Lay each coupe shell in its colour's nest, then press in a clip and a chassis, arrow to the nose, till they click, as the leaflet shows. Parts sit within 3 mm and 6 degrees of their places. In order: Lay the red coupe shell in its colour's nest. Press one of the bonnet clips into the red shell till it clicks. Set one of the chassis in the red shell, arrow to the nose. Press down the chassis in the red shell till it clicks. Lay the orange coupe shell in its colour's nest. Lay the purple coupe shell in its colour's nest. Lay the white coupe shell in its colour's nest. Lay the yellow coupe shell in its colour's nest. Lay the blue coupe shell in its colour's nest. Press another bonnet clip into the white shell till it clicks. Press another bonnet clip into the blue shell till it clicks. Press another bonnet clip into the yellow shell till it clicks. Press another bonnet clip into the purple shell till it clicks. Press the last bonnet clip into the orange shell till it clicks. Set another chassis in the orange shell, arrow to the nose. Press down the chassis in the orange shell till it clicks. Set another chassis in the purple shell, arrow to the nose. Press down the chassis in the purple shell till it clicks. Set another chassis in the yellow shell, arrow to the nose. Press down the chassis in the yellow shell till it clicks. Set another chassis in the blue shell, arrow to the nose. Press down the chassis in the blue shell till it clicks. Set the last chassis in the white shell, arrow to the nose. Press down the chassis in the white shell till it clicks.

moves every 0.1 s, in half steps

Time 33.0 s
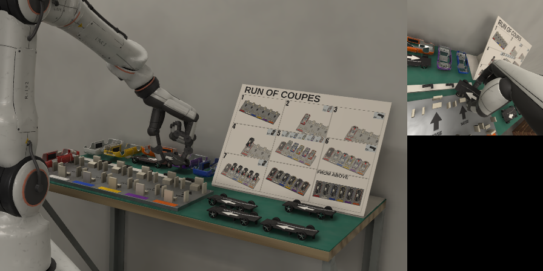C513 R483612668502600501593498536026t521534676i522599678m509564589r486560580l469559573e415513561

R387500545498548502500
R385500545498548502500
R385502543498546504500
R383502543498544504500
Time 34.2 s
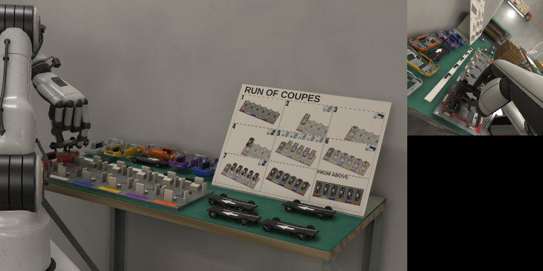C513 R409612696504600500587497451026t521534676i522599678m509564589r486560580l469559573e400532609

R453516517
R478512507
R492504501
hold
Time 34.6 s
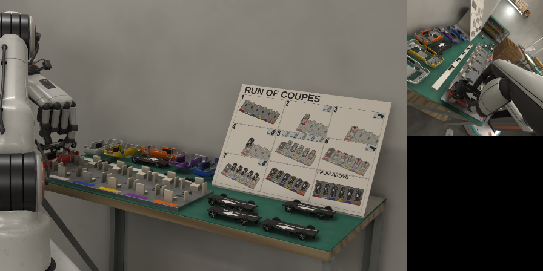C513 R403615699502600499587497450026t521534676i522599678m509564589r486560580l469559573e397536612

hold
hold
hold
R502500498
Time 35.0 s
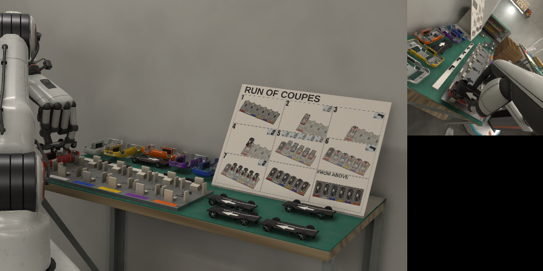C513 R403615699501600499587498450026t521534676i522599678m509564589r486560580l469559573e397536612

hold
R502498498
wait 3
R500506498
R500512498500502500500
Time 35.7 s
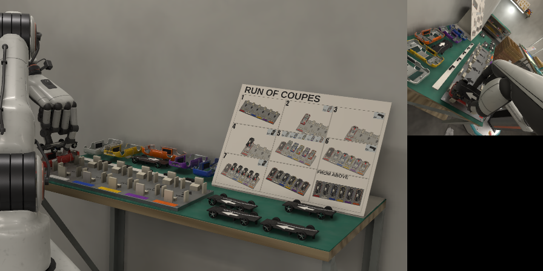C513 R403615699501600499587499450026t521534676i522599678m509564589r486560580l469559573e398536612

R500514498
R500512498
R500510498
R500508498
